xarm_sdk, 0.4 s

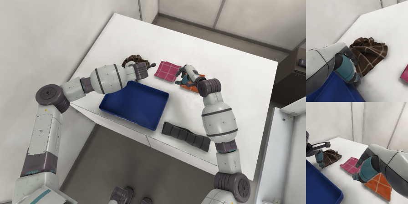R 899 41 935, -12 53 -84, 92 37 10, 11, tips 22 36 153, 23 81 155, 9 54 93. L 854 332 827, -2 3 -100, -41 -91 -1, 21, tips 20 -29 153, 22 -86 155, 9 -54 92. Base. Camera 404 -83 1847, 30 20 -93, 45 -89 -4
right.set_servo_cartesian([899.4, 41.2, 934.9, 173.5, -32.2, 115.4])
right.set_gripper_position(81)
right.move_thumb(21.6, 35.7, 153.5)
right.move_index(23.2, 80.8, 155.3)
right.move_middle(8.7, 54.1, 92.6)
left.set_servo_cartesian([854.4, 331.5, 826.8, -179.1, 1.8, -24.2])
left.set_gripper_position(150)
left.move_thumb(20.4, -28.7, 153.0)
left.move_index(22.4, -85.8, 154.8)
left.move_middle(8.9, -54.5, 92.3)
base.move(0.0, 0.0, 0.0)

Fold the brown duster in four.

right.set_servo_cartesian([900.4, 41.7, 934.2, 173.6, -32.2, 115.4])
right.set_gripper_position(80)
right.move_thumb(21.6, 35.1, 153.3)
right.move_index(23.2, 81.0, 155.1)
right.move_middle(8.6, 54.3, 92.4)
left.set_servo_cartesian([856.6, 338.9, 820.9, -178.9, 2.1, -24.2])
left.set_gripper_position(11)
left.move_thumb(21.4, -34.0, 153.2)
left.move_index(23.7, -77.9, 154.8)
left.move_middle(8.9, -54.5, 91.9)
base.move(-0.1, -0.2, 0.0)
